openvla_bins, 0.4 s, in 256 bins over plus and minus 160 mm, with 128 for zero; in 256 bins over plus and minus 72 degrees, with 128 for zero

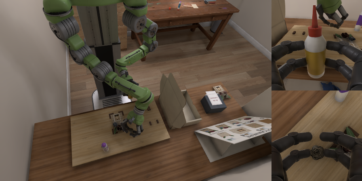R -38 250 831, -34 87 35, -86 -44 25, 11, tips 18 -15 128, 18 13 127, -18 19 130, -18 -19 130. L -32 27 960, 32 87 -37, -94 24 -24, 31, tips 19 21 131, 18 -26 130, -18 -25 131, -18 22 131. Base. Camera 899, 6 -57 -82

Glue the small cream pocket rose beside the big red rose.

87 97 153 128 119 117 22 128 128 128 128 128 128 128 128 128 128 128 128 127 128 128 128 128 128 34 128 128 128 128 128 128 128 128 128 128 128 128 128 128 128
